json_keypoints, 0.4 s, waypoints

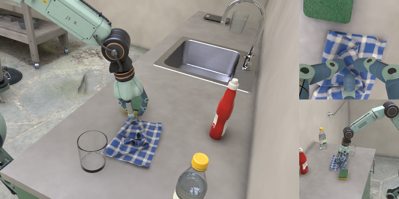R 510 237 973, 23 16 -96, 96 -17 20, 16, tips 0 -16 146, 14 8 146, -13 8 146. Camera 759 -344 1469, -28 78 -56, 91 40 11
{"arm": {"points": [483.3, 217.9, 1087.9, 493.3, 240.5, 969.2, 527.6, 234.3, 976.2], "thumb": [0.0, -15.9, 146.2], "index": [13.6, 8.1, 146.0], "middle": [-13.3, 8.1, 146.1]}}

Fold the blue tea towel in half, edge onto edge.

{"arm": {"points": [482.9, 221.2, 1059.5, 491.4, 245.0, 940.5, 529.6, 237.0, 948.2], "thumb": [0.0, -17.9, 146.2], "index": [15.6, 9.2, 146.0], "middle": [-15.3, 9.1, 146.1]}}
